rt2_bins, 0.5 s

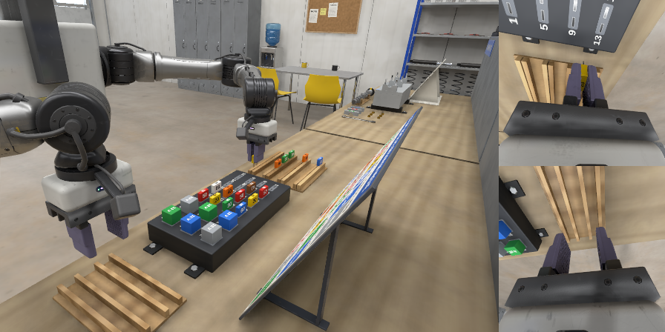R 564 -197 134, 0 0 -100, 0 -100 0, 40. L 524 284 91, 0 0 -100, -100 -1 0, 8. Base. Camera 928 -386 409, -49 77 -41, 84 55 3

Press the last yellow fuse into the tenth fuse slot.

0 128 128 128 128 128 128 147 141 54 122 128 128 128 255 128 128 128
